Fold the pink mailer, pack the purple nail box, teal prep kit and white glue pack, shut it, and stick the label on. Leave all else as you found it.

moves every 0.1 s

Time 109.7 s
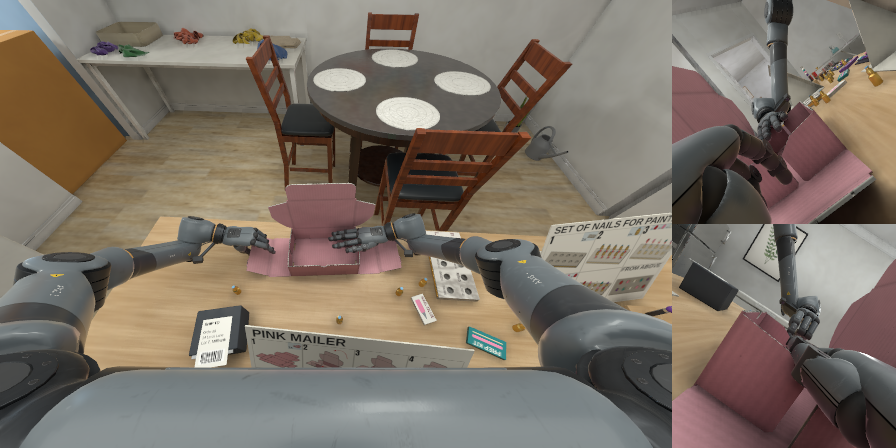C555 R517678346453588489412453502026t555604574i533640600m506653601r478641601e578592292 L438670343547588502412547498040t517492624i527416625m506456575r487460566e395582281 E500554

Rt507498501r500503494 L529488503499499505500
Rt506498500r500503494 L529474503499500510500
Rt505498500 L530468503499500513500t500499500
Rr500500498 L535471503499500514500
Rt504497501r500500499 L541478502499500514500t501494500
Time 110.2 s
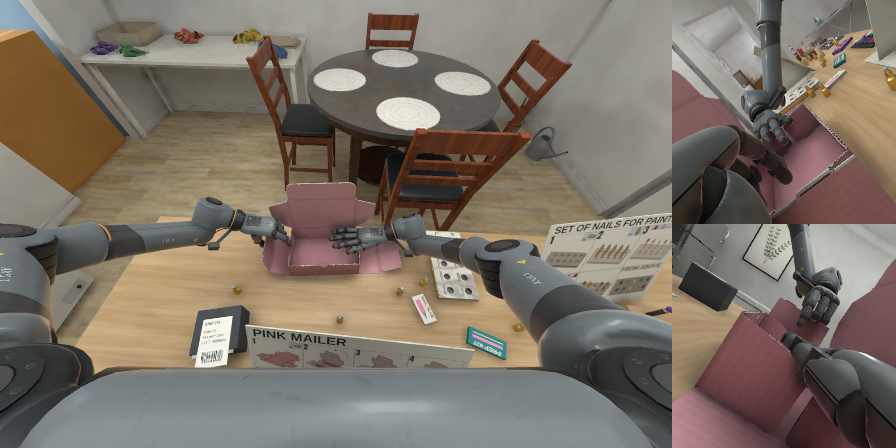C555 R517678346453588488412453503027t559603574i533640600m506653601r478645594e578592292 L454656343527596501404527497044t516497623i527416625m506456575r487460566e388566283 E500554

Rt503498501 L544486502499500513500t501493500
Rr500500501 L531495502499501508500t501492500
Rt504498501 L515501501499501503500t501489501
Rr500499502 Lt501488501
Rt504498500r500499502 Lt502487501r500501501
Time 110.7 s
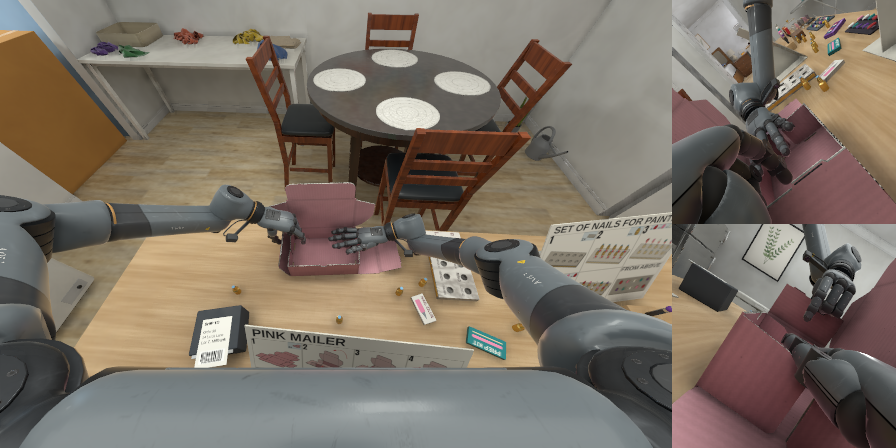C555 R517678346453587488412453503027t559603574i533640600m506653601r478645594e578592293 L463652344516599502401516497043t516496623i527416625m506456575r487459566e391558289 E500554

Rr500499503 Lt502487501
L492500501499500496500t501498501i499506500
Rt504498500 L475488501499500492500t501500500i499511500
Rt504499500r500498503 L460481501499500488500t501503500i499512500
Rt506498500r501497503 L451482501500500487500t500502500i499512500
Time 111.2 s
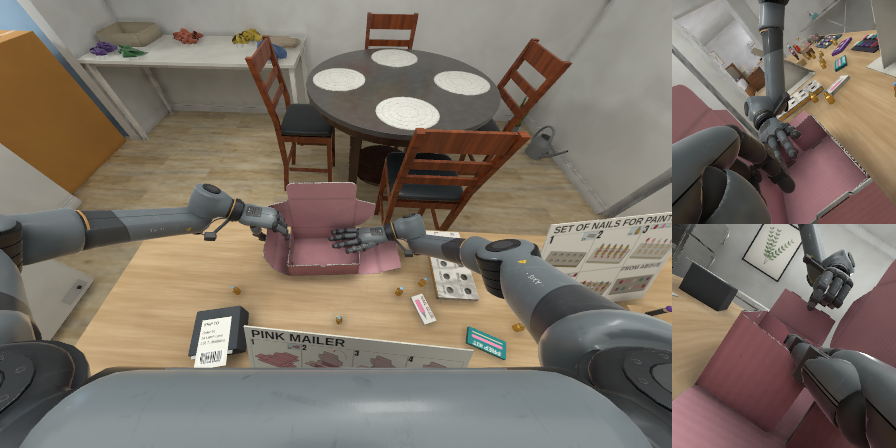C555 R517678346453587489412453503027t557604574i533640600m506653601r478645596e578592292 L451646343527596501404527497037t517495624i526427625m506456575r487460567e385557283 E500554

Rt505498501r501497503 L447491500500500487500i499512500
R500515494 L447500501500500488500t500495500i500502499m500500499r500500499
Rt504498501r500498503 L451512502500500490500t500482499i499510497m500500497r500500498
L458526502499500492500t500499500i500502500m500501500r500499500
Rt504498500r500499502 L470537503499500494500t500499500m500500501
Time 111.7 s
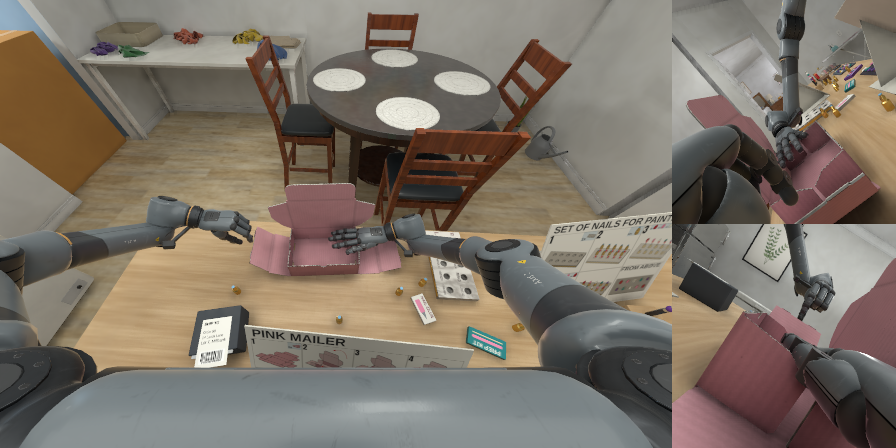C555 R517678346453587489412453503027t559603574i533640600m506653601r478643599e578592292 L427650342545589501411545497024t517487624i525438624m506457574r487460566e383564277 E500554

Rt504498500r500501500 L484546505500500496500t500497500i500499502r500500501
R502516494t503498500 L502547506t500488500
Rt504498500r500498502 L521541505t500486500i500501500
R502516493t503499500r501496505 L531524504t500486500e514512508
Rr500501498 L534503503t501490498i499510496m500500499r500500499
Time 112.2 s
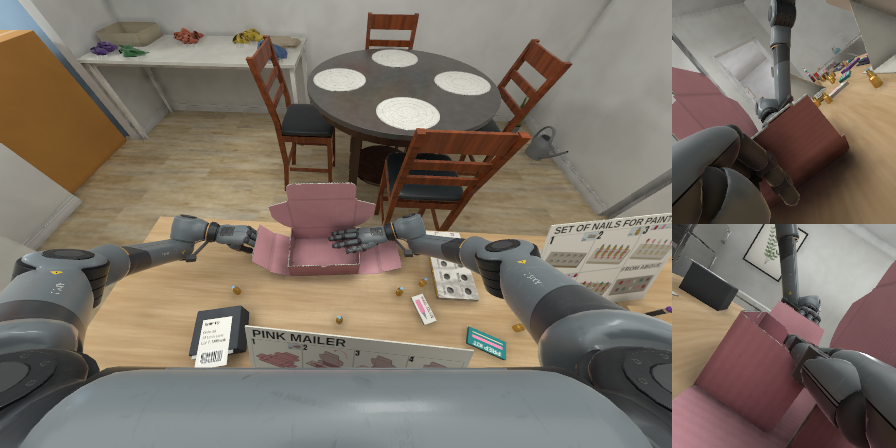C555 R517678346453588489412453502027t557603574i533641599m506653601r479641601e578592292 L434668343547588502412547498008t517472624i525439625m506456575r487460567e395581282 E500554

Ri500500499 L533488504t502482494i499520492m500500497r500500497
Rt505498500r500503496 L533485503t502481493i498521491
Rr500501498 L532484503t501489496i499509496m500500497r500500497
Ri501504495 L529484503t501497499i500501499m500500497r500500497
L522485503t499508503i501485505m500500503r500500503
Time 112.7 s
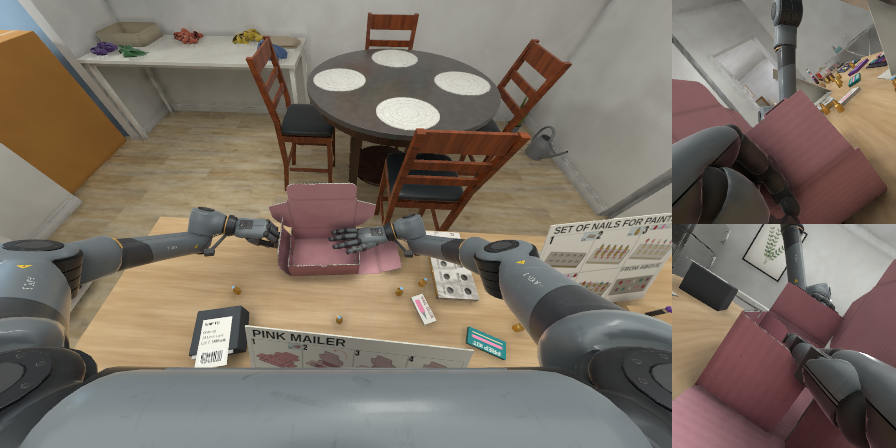C555 R517679346453587489412453503026t558603574i533639601m506653601r478645596e578592292 L450659344547588502412547497000t517463620i524451620m506456570r487460562e390574282 E500554

L515487503m500501505
Rt504498501 L511491502499500501500i501487504m500500505
L512494502499500503500t501502501i501492502m500499502
Rt504498501 L514499503499501505500t501500501m500499500
Rr500499501 L514504503499500507500i500495501
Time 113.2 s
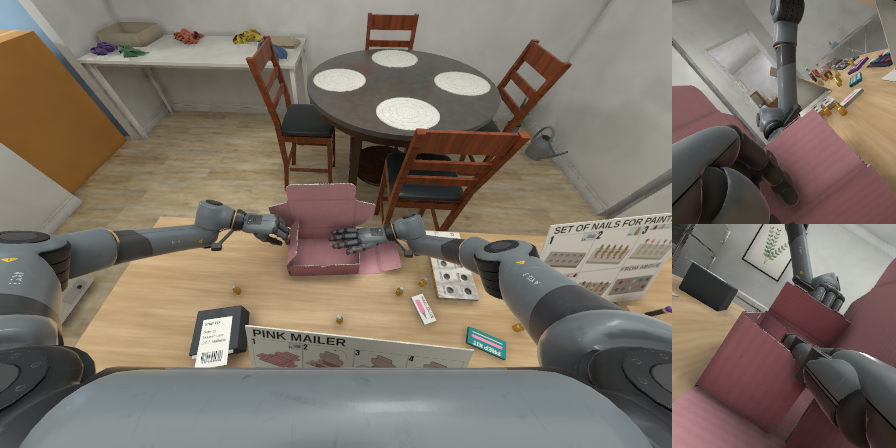C555 R517678346453587489412453503027t559603574i533640600m506653601r478645596e578592292 L456655344542591501409542498006t517470624i525440624m506456575r487460567e389570283 E500554

Rt504498501 L513508503499500510500
Rr500499502 L511513503499500514500
L509517502499500516500i501492503
Rt504498500 L505520502499500517500
Rt503499500r500500501 L502520500499500516500
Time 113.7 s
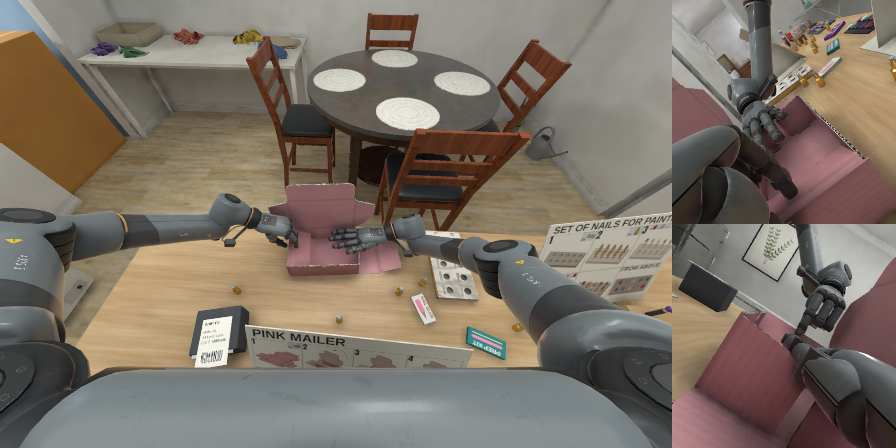C555 R517678346453587488412453503027t559603574i533640600m506653601r478645596e577592292 L460660345517598500402517497010t517470624i525431627m506456575r487460567e392564289 E500554

L499519498500500513500
Rt502499501 L497515497500500509500i500504500
Rt502499501r500499501 L497510499i500506499
R500516495t502498501r501498502 L496506501i499508499
Rt503498501 Li499508498
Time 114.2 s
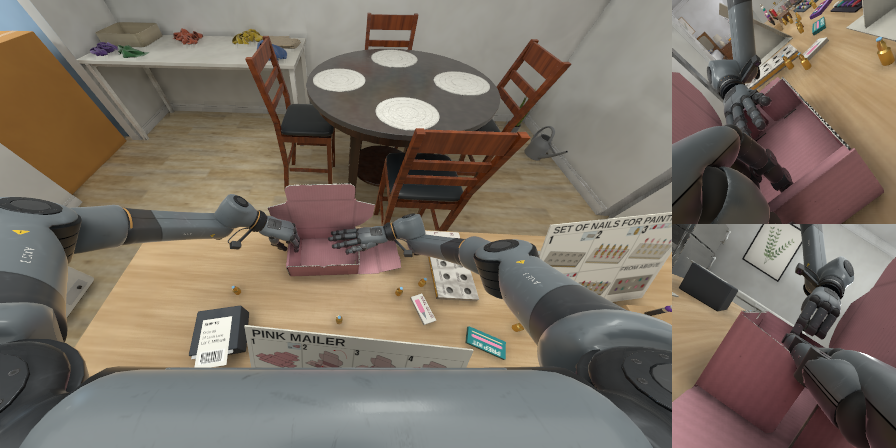C555 R516678347453588489412453503027t558603574i533640600m506653601r478643599e577592292 L459664343508600501400508497009t517470624i525432627m506456575r487460567e394562291 E500554

R501516494t502499501 Li499509498
R501515493 L498505502499500502500t500495499
R500512494r500502497 L498504502499500503500t500494500i500506499
R499509495t503499500 L498503501500500504500t500495500
R498506495t502499500r500503496 L498503501500500505500t500496500
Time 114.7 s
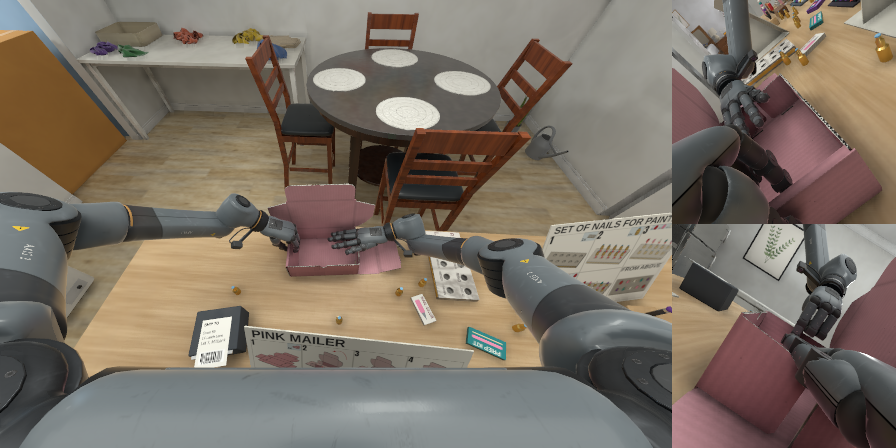C555 R516678345454588488412454503027t559603574i533640600m506653601r478641601e579591292 L459664343504600501400504497002t517464624i525434626m506456575r487460567e394561292 E500554

R499505495t502499500r500503495 Lt500495500
R499505495t502499500r500503495 L497503501500501495500t500495500
R500505496t502499500r500504494 L496503501500500487500t501493497i499513496m500500499r500500499
Rt501500500r500504494 L495503501500500484500t502481492i498523491m500500497r500500497
Rr500503494 L495503501501500484500t503471486i497533485
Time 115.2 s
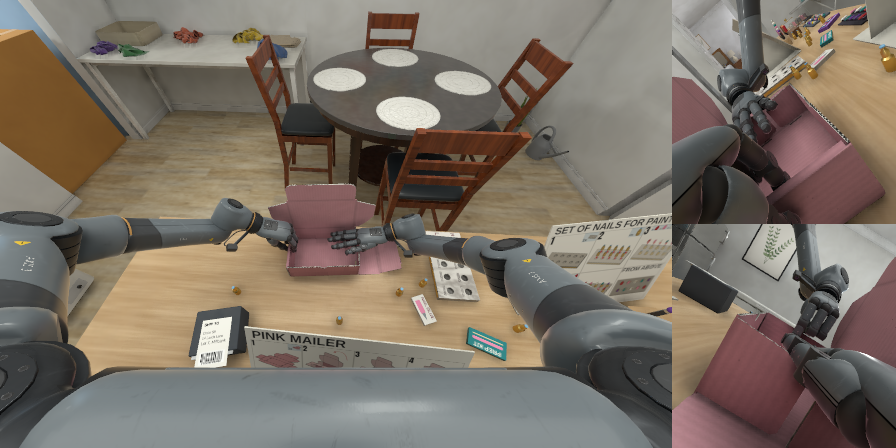C555 R516678345453588487412454504027t559603574i533640600m506653601r478643599e580591291 L459664343520598500402520497000t517459623i525439625m506456573r487460565e393566288 E500554

Rr500504493 L496502501501500484500t504473487i498531485m500500497r500500497
Rt501500500r500504493 L497502501501500484500m500500497r500500497
Rr500503493 L498502500501500484500m500500497r500500497
Rr500500498 L498501500500500485500m500500497r500500497
Rt502499500r500499501 L499500500500501491500m500500497r500500497
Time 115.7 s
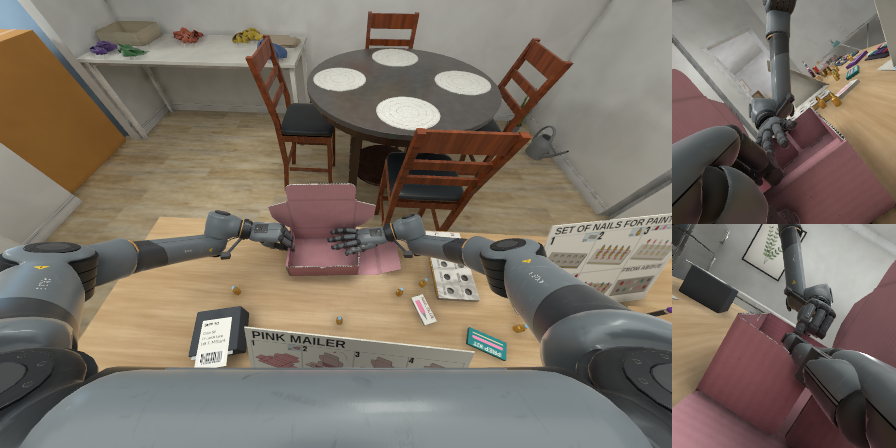C555 R516678344453588487412453504027t559603574i533640600m506653601r478647590e580591291 L458665343545589501411545497000t516458622i525439625m506456569r487460560e393577282 E500554

Rt499500500r501499502 L500500500500501499500
Rr501499503 L502500499500501508500m500500497r500499498
Rr501499503 L504501499499501514500
Rt501500500 L504503499499501516500m500500497r500499499e500478514
Rt500500501r501498503 L504505499499501516500e502480513
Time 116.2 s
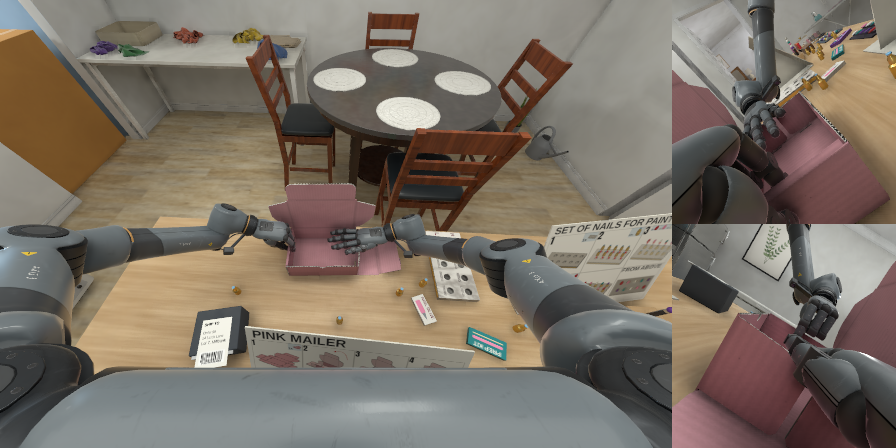C555 R516678344453588487412453504027t557604574i533640600m506653601r478646594e580591292 L459665343526597501404526497000t516458622i525440625m506456564r487459558e392570286 E500554

Rt502499500 L503509499499501514500m500499498r500499499e505488511
L503513499499501511500
Rr501499502 L502518499499501510500
L501520499499501509500
Rt501500500r500501500 L500520499499501506500
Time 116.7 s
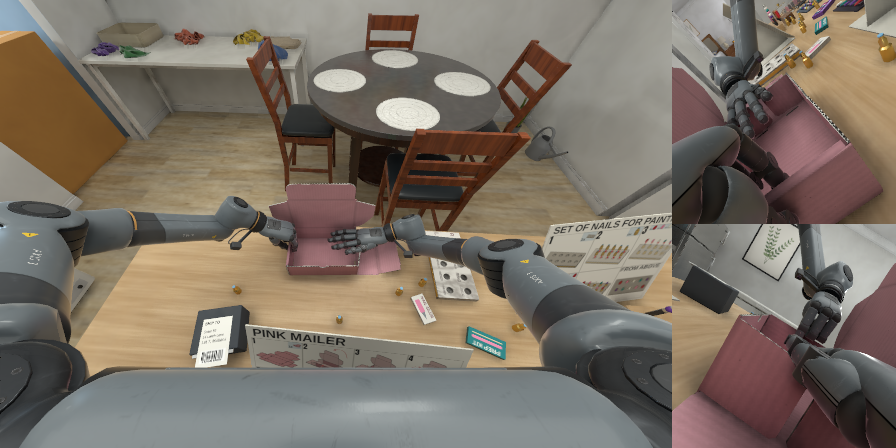C554 R516678345453588487412454504027t556604574i533640600m506653601r478644596e579591293 L459666345509600501400509496000t516459622i525441624m506455563r487458557e394564292 E500554

Rr501499502
Rt502499500r501499501
Rt503499500
Lt504478490i498524488r500499499
Lt503483493i498520492
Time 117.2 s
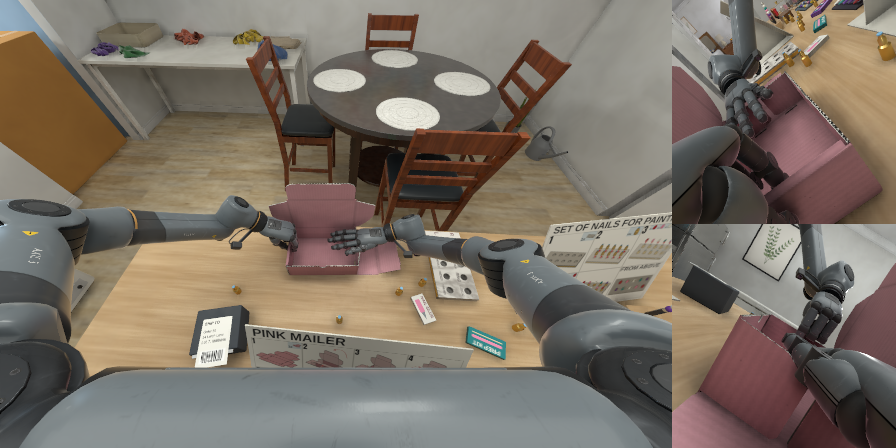C554 R516678345453588487412454504027t559603574i533641600m506653601r478644597e579591293 L459666345508600500400508497000t516459622i525441624m506455563r486457556e395564292 E500554

Rr500500501 Lt503486495i499516494
Rt501499501 Lt503489496i499513495
Ri500500499 L499518499t502490497i499511496
Rr501500500 L499518499t502491497i499509497
L498518499i499508498
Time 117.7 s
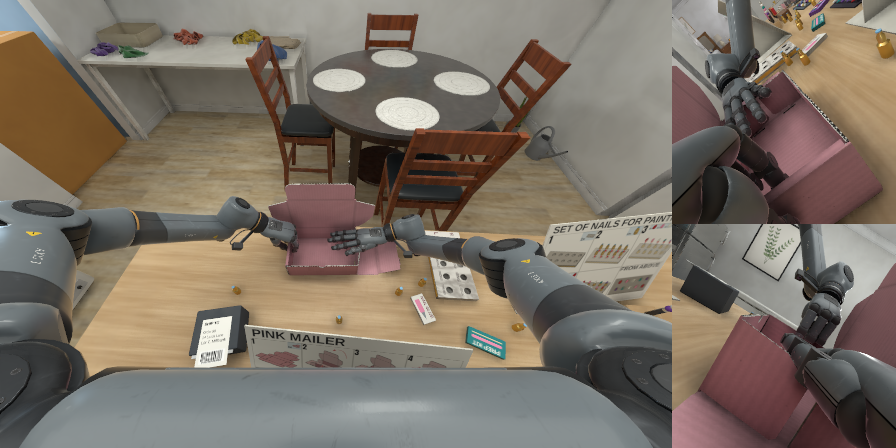C554 R516678345454588487412454504027t559603574i533638602m506653601r478644598e579591293 L459667344508600501400508497000t516463623i524442624m506454561r486457556e395564292 E500554

R499505500i501504495r500501498 L497519498499500501500t502491498i499507498
hold
Lt502491498i500506498
Rt500500499r501499500
hold
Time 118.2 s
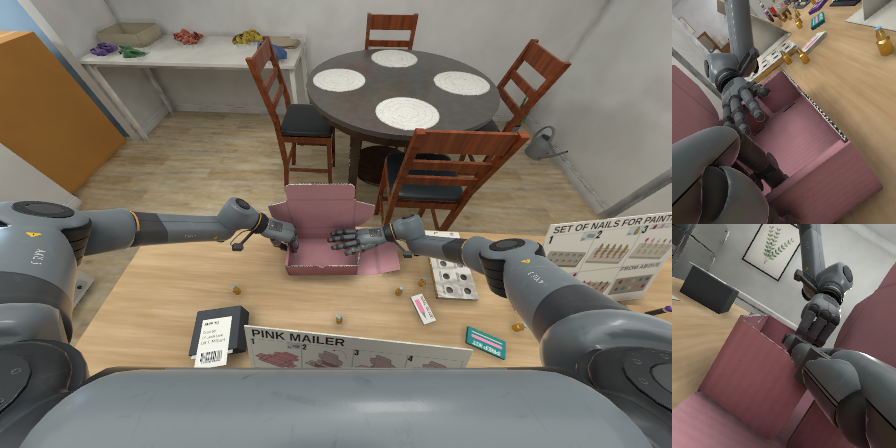C555 R516678345453588487412454504027t558603574i533640600m506653601r478644597e579591292 L459667344508600502400508497000t516464624i524443624m506454560r486457556e395565292 E500554

Rt500500499r501499501 Li500505498
R499504500t499500500r501499501 L497516498t501494498i500504499
R498498498t500500501 L496512498498501503500t500498500i500501500m500500501
R498492497t501500500r501499501 L496506498498501505500t500501500i500499500
R499487498t502500500r500500501 L497501499498501506500t500502500i500499500
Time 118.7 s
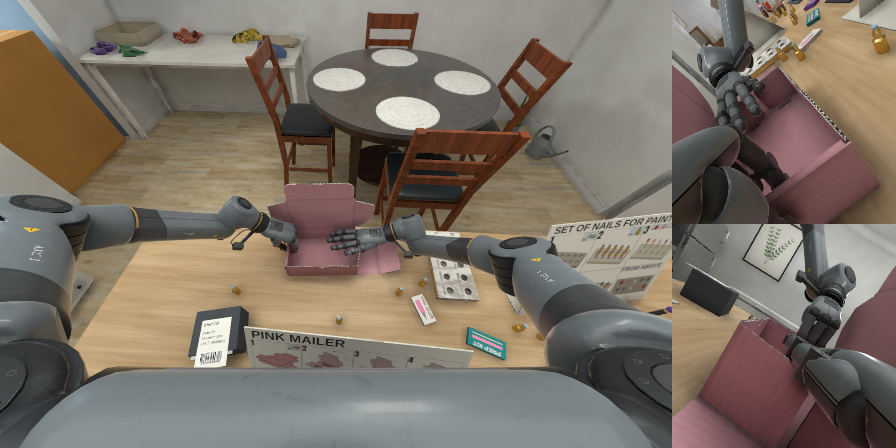C555 R515676343454588487411454504027t558603574i533640600m506653601r478642598e582589291 L459667343503600501400503498001t516465624i525440624m506454560r486457556e395562292 E500554

R500483497 L498493499499501505500t500502500i500499500
R506473496r500501499 L500476499t500503500i500498500
R516466497501500500500r500501499 L508466498500501501500t501507500i501494500m500501504r500501503
R529471499503500499500 L524476498m500502507r500501505
R538479501505500498500t499500500 L537495498i500497501m500501506r500501505
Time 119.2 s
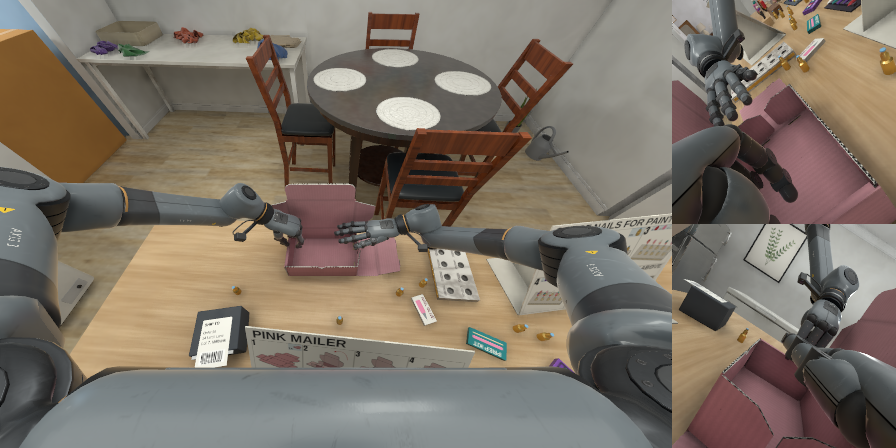C555 R525662342455589490411455502027t559603574i533640600m506653601r478644597e597578290 L465656343500600500400500500010t516472624i525435624m506456566r487458560e396553295 E500554

R542483504505500498500 L538514499m500500506r500501505
R542484505505500498500 L529529500m500500506r500501505
R541484505505501497500 L514546498t500492499m500500506r500501504
R496504504499500500500 L499502504499500500500t500480498r500501503 B500500500
L499500508t503472498 B500500500
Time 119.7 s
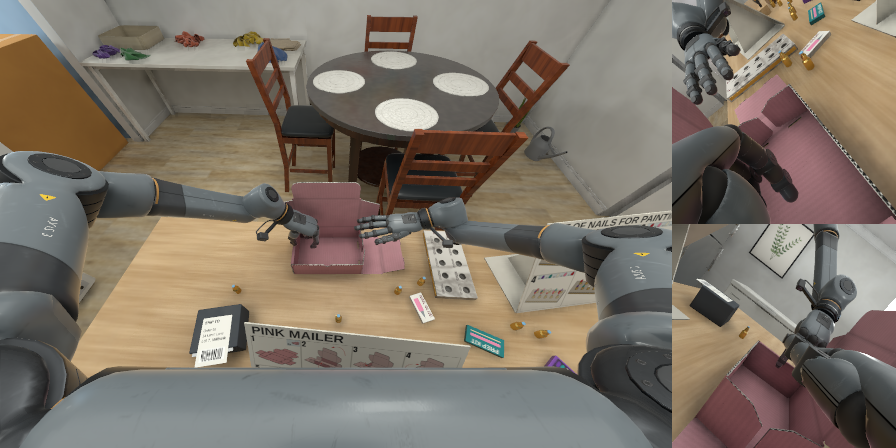C554 R535657344457590496410456500027t558603574i533640600m506653601r478644597e605571287 L474658345493600501400493498030t514492624i525435625m506456574r487460566e403553304 E500554

Lt504468497
R498500504 L499502504t503477496
L500501496t501499500
R502497495 L502496496t499508502
R517496499501500500500 L513495498t499509502
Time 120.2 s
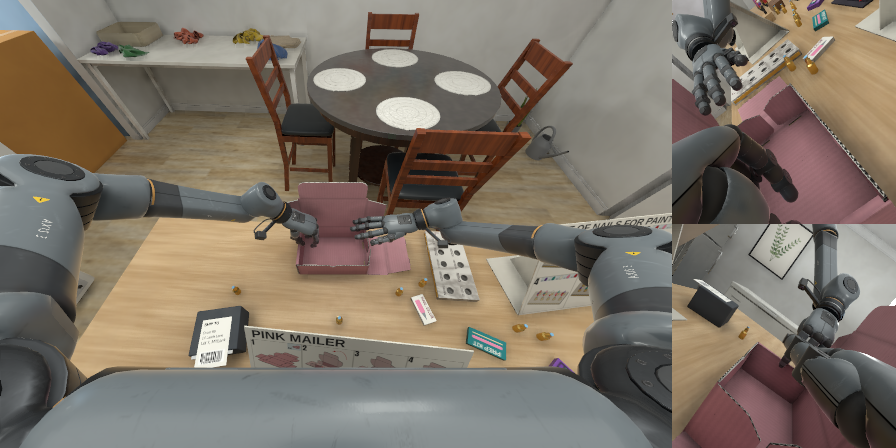C555 R535656343457590495410457500027t558603574i533640600m506653601r478644597e604572286 L475657344498600500400498499007t517469623i525435625m506456574r487460566e403553301 E500554

R535494504502501499500 L526494503500502498500
R547492505503502498500 L528508504
R548491503503502498500 L520527502500501499500t500501500
R532493500502501499500 L510537499
R511497499 L503539498
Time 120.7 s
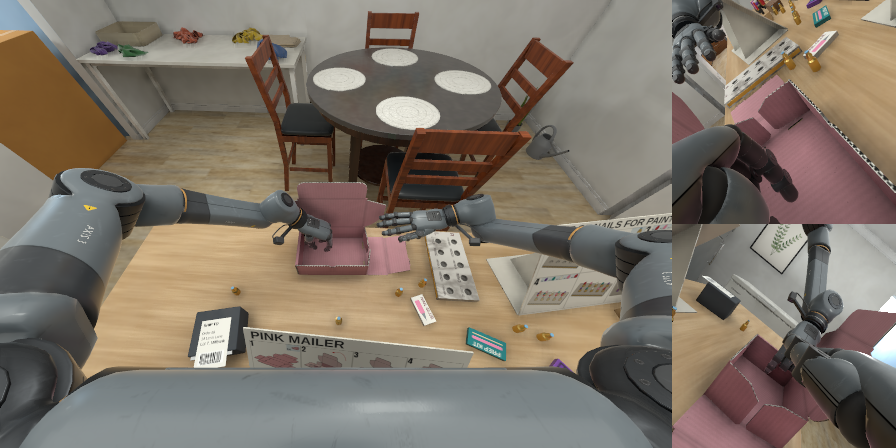C555 R555652344459591500409459501027t558603574i533640600m506653601r478644597e610567280 L485667344500600500400500501010t517472623i525435625m506456574r487460566e410562303 E500554

R499500500 L498534499
L498527501
L499515501
L500511499i500499500
hold
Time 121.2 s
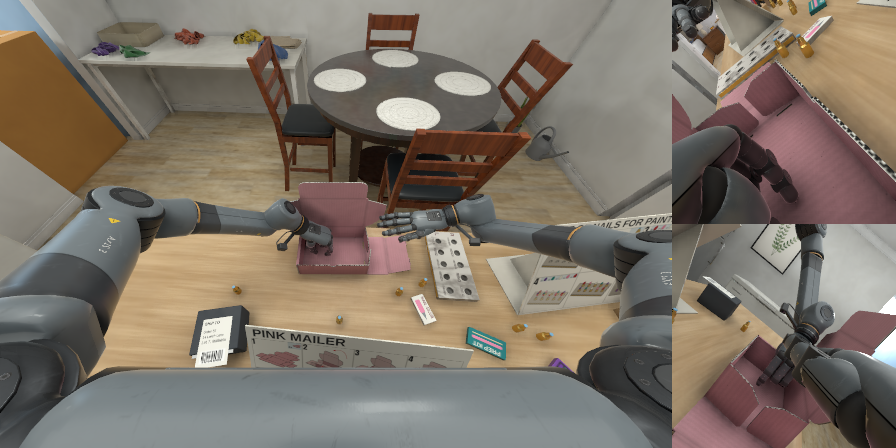C555 R556652345459591501409459500027t558603574i533640600m506653601r478644597e611567281 L486674346500600500400500500011t518474623i525436625m506456574r487460566e414570303 E500554

L499511499
L498511499i500498500
R500501502 Lt498498500
Rt501499501i500502498 Lt498498500i500498500
Rt515487508i499495505m500485513r501495505
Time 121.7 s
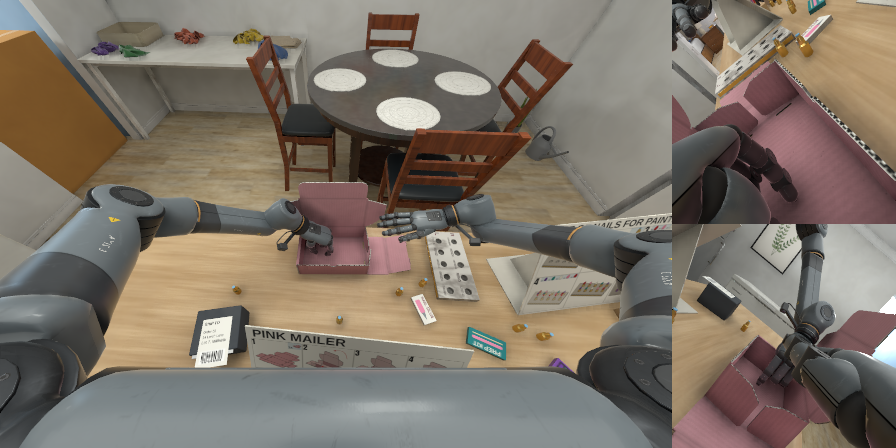C555 R556652345459591500409459500028t559602574i533641599m506652602r478644597e611567281 L486674346499600500400499500011t518473623i525435624m506456574r487460566e414569304 E500554

Rt523459526i498482516m500439524r504465521
Rt507431541i497473520m500403497r508418512 Li500498501
Rt467413542i497474517m500415461r508407470 Lt497498501
Rt443424524i498481509m500456455r505438451
Rt450452506i499490504 Lt497497500
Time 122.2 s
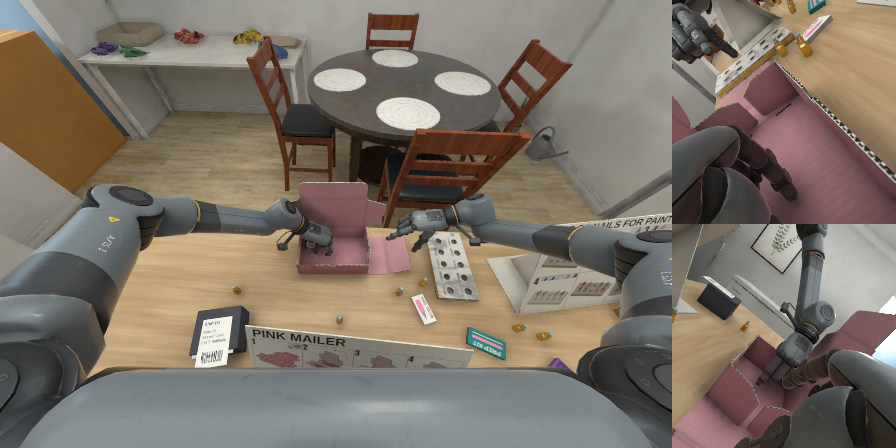C555 R556652345459591500409459500058t536502625i529607623m506545582r487541576e611567281 L486674346499600500400499500011t517473624i525435625m506456574r487460566e414569304 E500554

Rt476476497
Rt489491497m500499495r500500494
hold
hold
hold
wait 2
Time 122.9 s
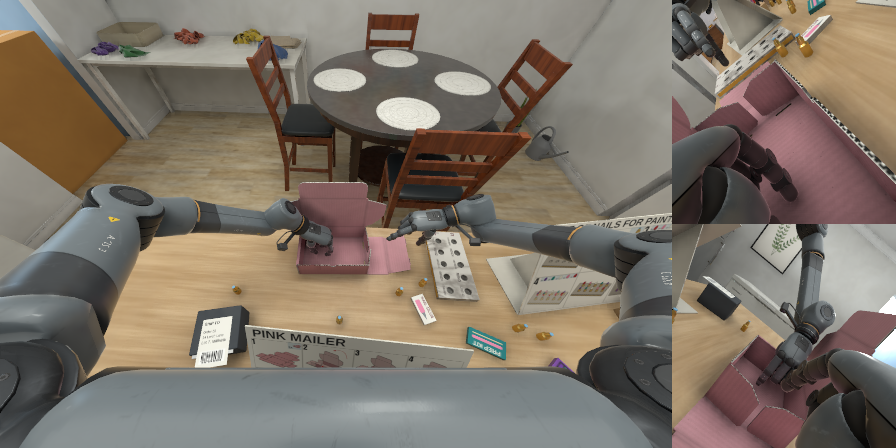C555 R556652345459591500409459500070t517488622i529605623m506544575r487540567e611567281 L486674345499600500400499500011t517473624i525435625m506456574r487460566e414569304 E500554

R509511502500500504500t499510502i499491502 Lt497497499
R517521502500500507500t499516502i498486502
R512529502500500505500t500517501i499484501
R503531502t500512500i499488500
R498529502t500504500i500497500
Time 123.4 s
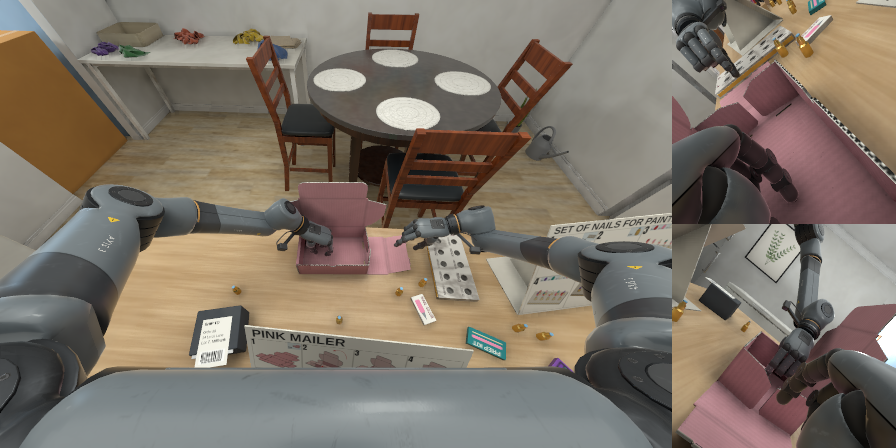C555 R560663344453588501412453500043t517506624i527587625m506544575r487540567e605577282 L486674345499600500400499500011t517474624i525435625m506456574r487460566e414569303 E500554

R496524502t501516499i499485499m500500498r500500498
R493515502t500502500i500498500m500501500r500501500
R489508502m500500501r500500501
R482504502m500500501r500500501 Lt497496499
R475502502e498497505
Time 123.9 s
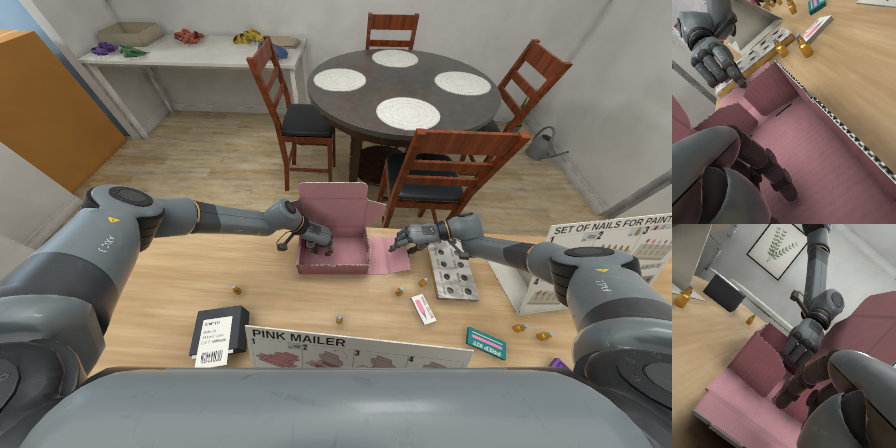C555 R555670344453588501412453500038t517510624i527584625m506544575r487540567e601583283 L486674345499600500400499500011t517473624i525435625m506456574r487460566e414569303 E500554

R472500503
R470498502
R470485501499500495500
R472472502499500489500
R470468502500500486500 Lt498496500
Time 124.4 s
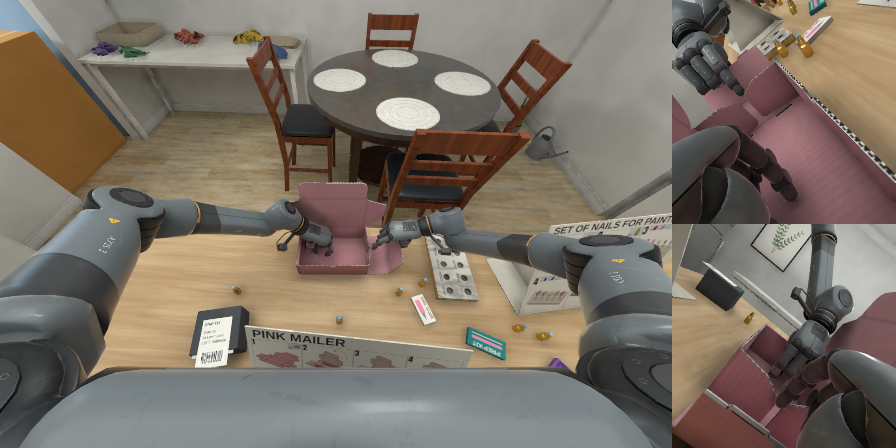C555 R540664344461592500408461501042t517505623i527584625m506544575r487540567e604575285 L486674345500600500400500500011t516473623i525435625m506456574r487460566e414570303 E500554

R464472501500500486500
R458480501499500486500t500506501
R458489502499499488500t501508501 Li500497501
R472496502499499493500t501511501 Lt499496500
R489502502t501515501
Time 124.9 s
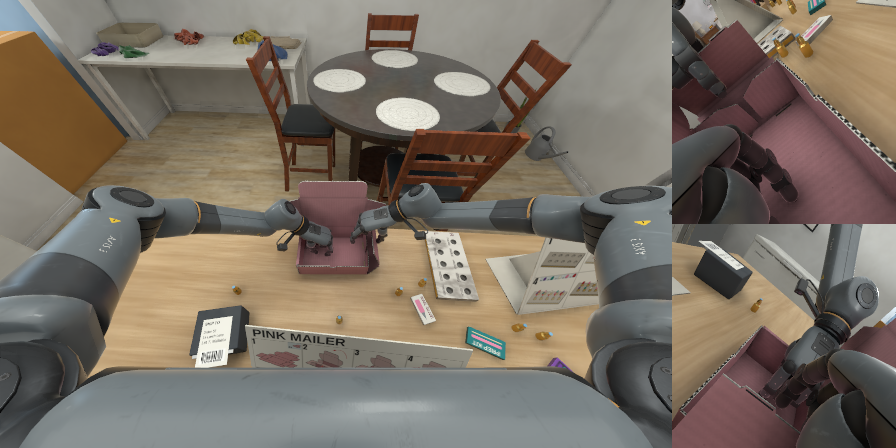C555 R523653345483599501401483500048t516500623i527584625m506544575r487541567e601560295 L486674346500600500400500500010t516472624i525435625m506456574r487460566e415570304 E500554

Rt501516501
Rt501516500 Li500498500
Rt501511501
R511500502499500504500t501500500i499494500
R528486502499500509500t500495500i499489500 Lt500498499
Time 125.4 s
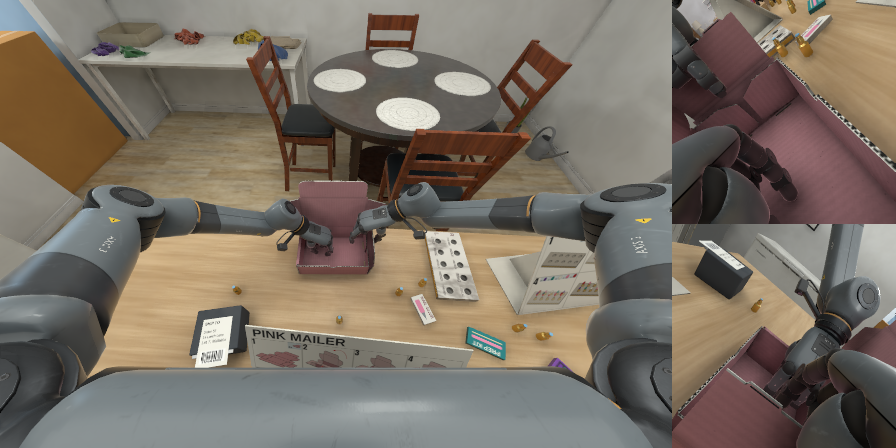C555 R524652345482598501402482500038t517509624i527583625m506544575r487541567e602560294 L486674345499600500400499500010t516471624i525434625m506456574r487460566e415569303 E500554

R543479502499500512500t500494500i499488500
R551483502499500513500i499488500
R553492502500500512500i499488500 Lt500499500i500500501
R553502503500500511500t500510500i499493498m500500499r500500499
R549514503499500510500t501524498i499485494m500500497r500500497
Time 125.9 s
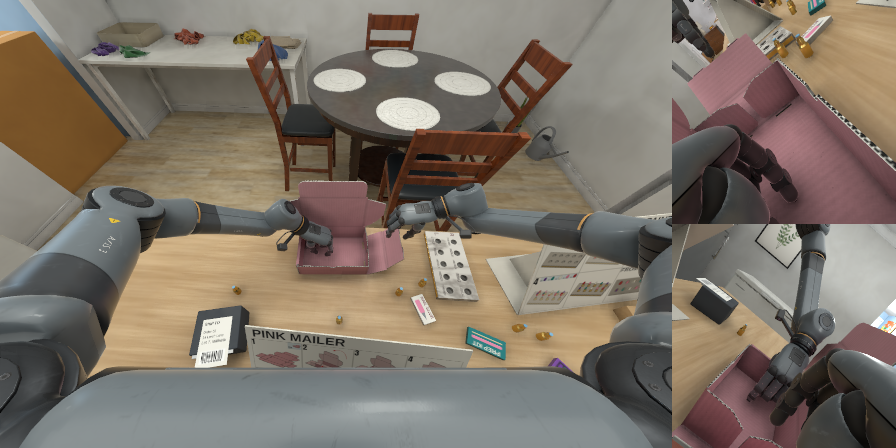C555 R548644344462593501407462500033t517505624i525564625m506544575r487540567e613561281 L486674346500600500400500500011t516473623i525435625m506456574r487460566e414570303 E500554

R542527503499500509500t500502500i500498500m500499500r500499500 Li500498500
R529538503499500506500t500499500m500500501r500500501
R515546505500500503500t500501500e478534511
R496546505t500512500 Lt501498500
R478539505t500515500
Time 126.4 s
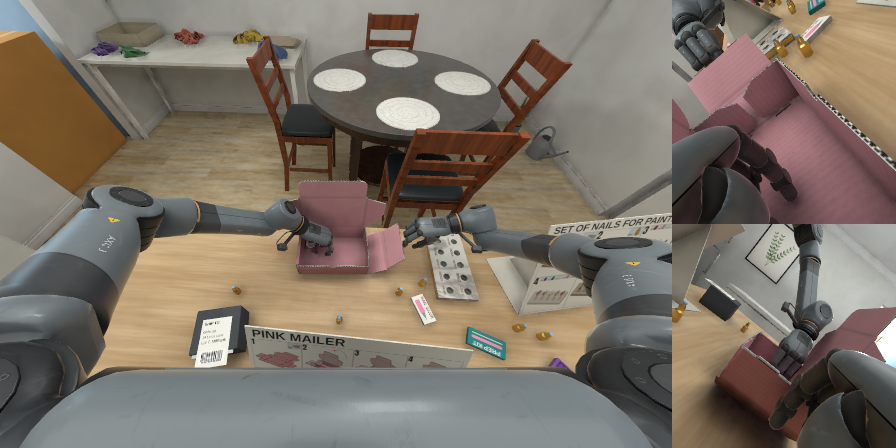C555 R560663345453588500412453500019t517518624i525562625m506544575r487540566e605577283 L486674345499600500400499501011t516473623i525435625m506456574r487460566e414569303 E500554

R469521504t500507499i500497499
R468501502t501514496i499486495m500500498r500500498
R468488502t502522493i498477490m500500497r500500497 Li500499501
R467485502t502523492i498479490m500500497r500500497
R468484502t501514495i499490495m500500497r500500497 Lt501495499i500504499m500500499r500500499
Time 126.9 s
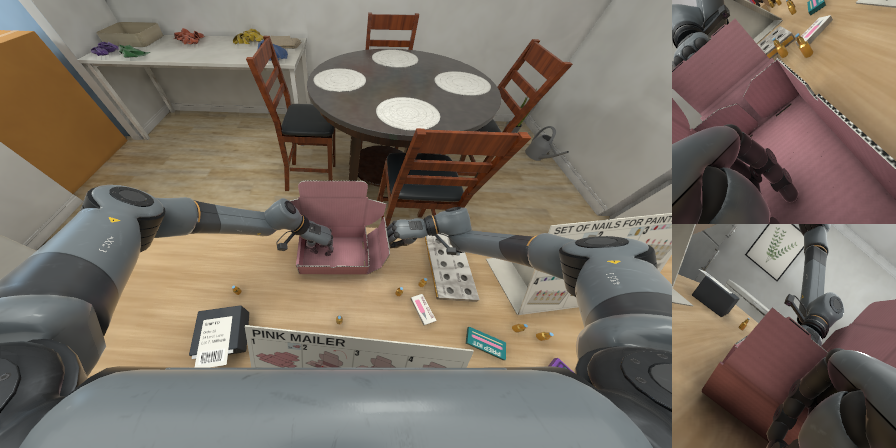C555 R543663346453588501412453500000t517538620i524547619m506544572r487540564e602577285 L486674346500600500400500501011t517473623i525435625m506456574r487460566e414570303 E500554

R472484502t502505499i500498500m500500497r500500497 Lt501492498i500506498m500500497r500500497
R479485501499500501500t500492504i501516506m500500503r500500504 Lt501494499i500504499
R487487501t500492503m500500503 Lt500496500m500500497r500500497
R490491502500500499500i501514504m500500505 Lt499503501i500495501m500500503r500500503
R488495502500500497500i501509502
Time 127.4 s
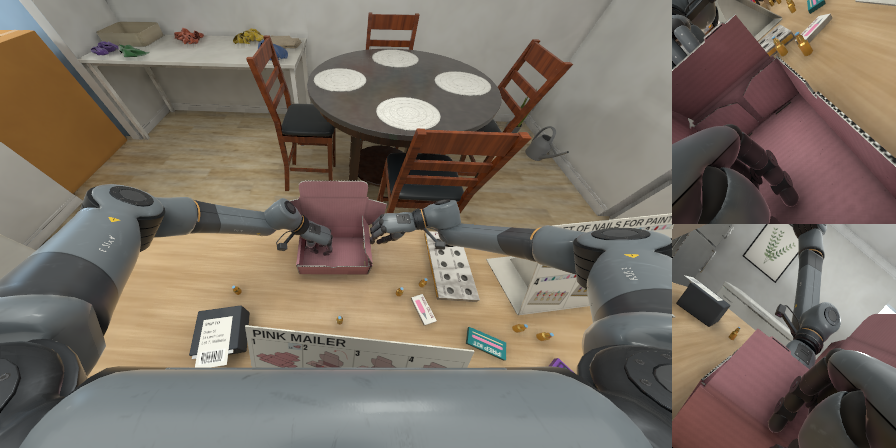C555 R532655345454589501411454500004t516531623i525560625m506543573r487540567e604573286 L486674346499600501400499500007t517471623i525439624m506456572r487460564e414569303 E500554

R486500502499500495500 Lt499503501i500495501
R486504502499500492500
R486508502500500489500 Li500496501
R488513502500500486500i501508502
R490517502500500484500i501510502 L498511499i500496501
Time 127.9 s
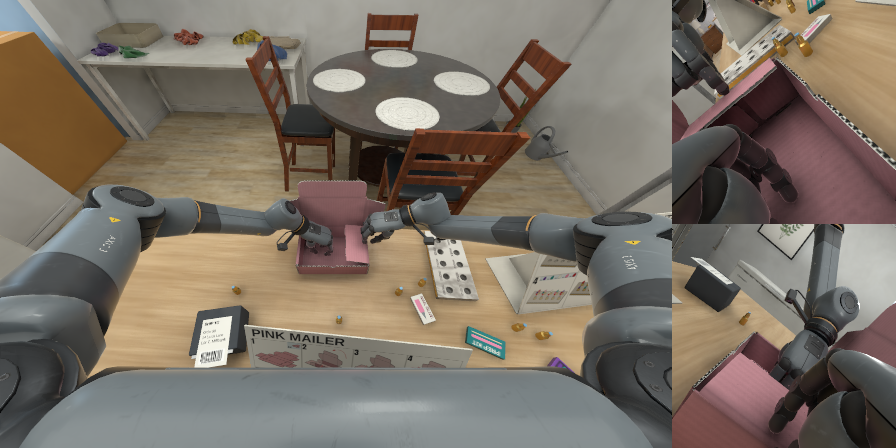C554 R527656346469595500405469500004t516530623i525558624m506543575r487541567e602568291 L486674346499600501400499500011t517473623i525436624m506456575r487460567e414570304 E500554

R494519502500500483500i501510502 Lt500500501
R499518500499500485500
R502515498500500488500 Li500497501
R503512497500500492500t501502500i500497499 Li500498501
Rt501506499i499490498m500500498r500500498
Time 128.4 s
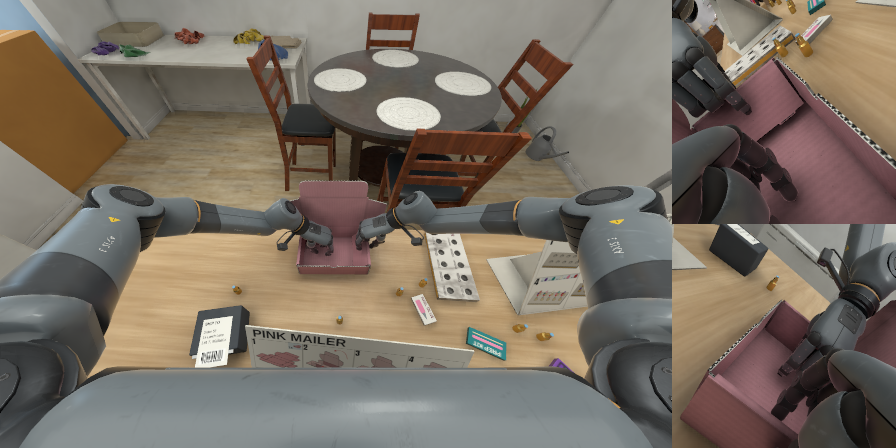C555 R526663345492600500400492501010t516530623i526570626m506543575r487541567e598563297 L486674346499600500400499501010t517472624i525434625m506456575r487460567e415569304 E500554

Ri499489498m500500497r500500497 Li500498501
Ri499490498m500500497r500500497
Rt500503499i499491498m500500497 Lt499503501
Rt500504499r500500498
R502502501500500498500t500505499i499490497 Lt500503501
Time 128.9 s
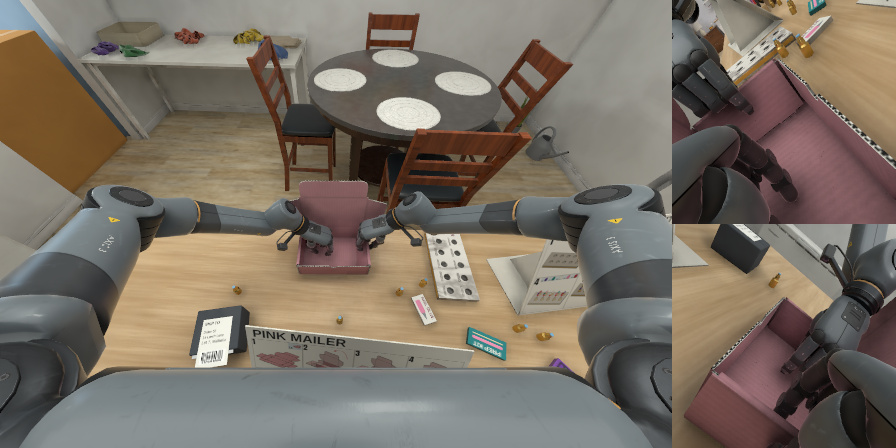C555 R527664344493600500400493501004t517535622i525566625m506544571r487541563e598563297 L486674346500600500400500501010t517472624i525435625m506456575r487460567e414569303 E500554

R501502501500500496500t501506499i499488497m500500499
R501502501500500495500t501506498i499487496
R501502501499499497500t501507498i499487496m500500499
R502502501499499505500t501508497i499486495m500500499r500501499
R503502501499499512500t502509497i499485495m500500499
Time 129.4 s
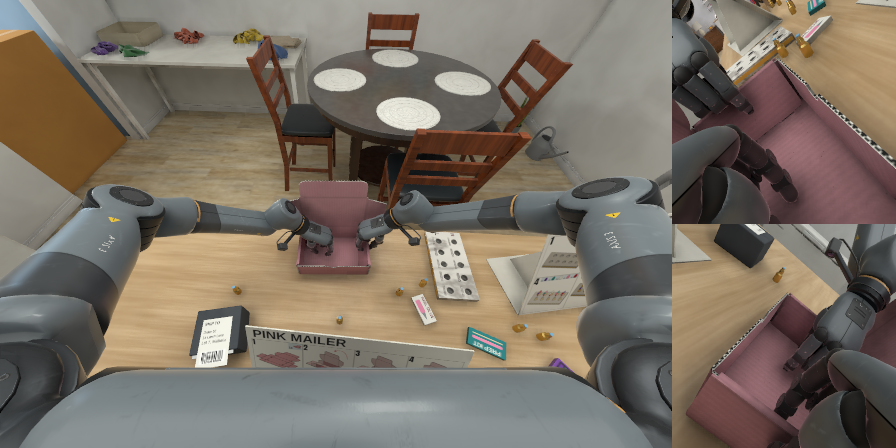C555 R527664344495600500400495501002t517536622i525564625m506544570r487541562e597562297 L486674345500600500400500501010t517472624i525435625m506456575r487460567e415569303 E500554

R504502501500500516500t502511496i499485495m500500499
R505502501500500517500t502512496i499484494m500500499r500500499
R504502502500500517500t502512496i499483494 Lt499503500
R503502502500500517500t502512496i498481493m500500499r500500499
R504502502500500517500
